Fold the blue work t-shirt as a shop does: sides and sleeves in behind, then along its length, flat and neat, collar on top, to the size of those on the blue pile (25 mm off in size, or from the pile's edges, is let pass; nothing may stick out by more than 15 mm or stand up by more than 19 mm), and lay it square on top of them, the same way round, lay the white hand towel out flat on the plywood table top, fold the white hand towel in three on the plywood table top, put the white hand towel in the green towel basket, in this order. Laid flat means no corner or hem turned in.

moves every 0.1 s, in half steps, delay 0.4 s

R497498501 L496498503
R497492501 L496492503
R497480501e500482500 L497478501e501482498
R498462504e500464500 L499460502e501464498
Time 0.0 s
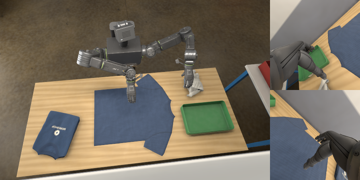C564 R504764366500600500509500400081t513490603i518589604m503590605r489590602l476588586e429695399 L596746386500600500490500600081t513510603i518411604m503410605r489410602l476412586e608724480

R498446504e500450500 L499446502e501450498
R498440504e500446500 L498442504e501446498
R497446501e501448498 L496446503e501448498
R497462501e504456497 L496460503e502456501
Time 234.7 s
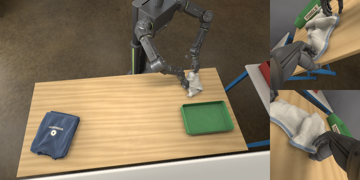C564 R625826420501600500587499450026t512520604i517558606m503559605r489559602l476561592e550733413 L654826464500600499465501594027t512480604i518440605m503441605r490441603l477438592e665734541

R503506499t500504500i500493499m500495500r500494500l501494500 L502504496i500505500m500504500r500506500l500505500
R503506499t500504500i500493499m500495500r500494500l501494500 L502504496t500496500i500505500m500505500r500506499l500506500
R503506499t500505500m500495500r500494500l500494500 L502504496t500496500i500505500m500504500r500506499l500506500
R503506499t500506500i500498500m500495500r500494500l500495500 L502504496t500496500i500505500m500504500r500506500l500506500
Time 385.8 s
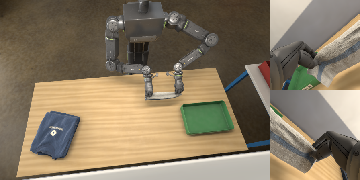C564 R538778372503593463509463408007t513523605i518543606m502542607r489538602l476572592e463760435 L590778377503593463491537592005t515475605i518456606m503459607r489462602l477460591e643712454

hold
hold
L496498503
R495498502
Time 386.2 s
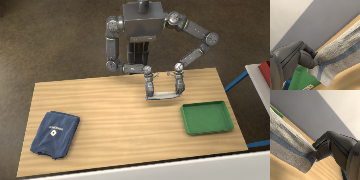C564 R539778373504592462509462408007t513523605i518543606m502542607r489538602l476572592e464761435 L591778378503593462491538592005t515475605i518456606m503459607r489462602l477460591e643712454

L495498502
hold
L497498501
hold
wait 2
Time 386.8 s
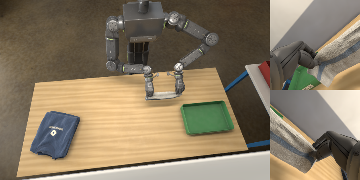C564 R538778373504592462509462408007t513523605i518543606m502542607r489538602l476572592e463760435 L590778378503593462491538592005t515475605i518456606m503459607r489462602l477460591e643712454

B501502500
B503507500
B506516500
B509525500
B513533499
B516541499
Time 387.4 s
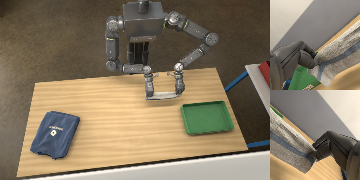C564 R539778372504592462509462408007t513523605i518543606m502542607r489538602l476572592e464760435 L591778377503593462491538592005t515475605i518456606m503459607r489462602l477460591e644712454

R504500500 B518547500
B520552500
B522556499
B523560499
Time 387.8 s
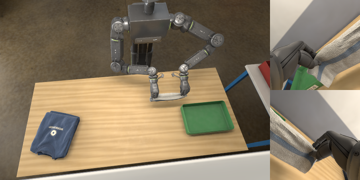C564 R553778368504592462509462408007t513523605i518543606m502542607r489538602l476572592e478760431 L605778373503593462491538592005t515475605i518456606m503459607r489462602l477460591e658712449

B524561499
B524561500
B523559500
B522557499
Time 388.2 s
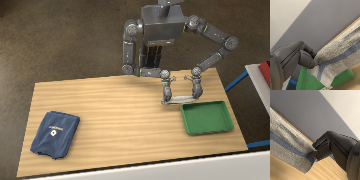C564 R577778361504592462508462408007t513523605i518543606m502542607r489538602l476572592e503760424 L629778366503593462492538592005t515475605i518456606m503459607r489462602l477460591e682712442

B521553499
B519548499
B516542500
B514535500
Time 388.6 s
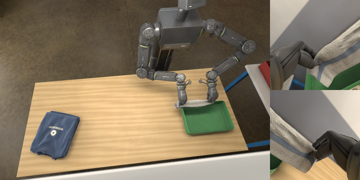C564 R604778353503592462508462408007t513523605i518543606m502542607r489538602l476572592e529760416 L656778358503593462492538592005t515475605i518456606m503459607r489462602l477460591e709712434

B511527500
B507518500
B503509500
hold
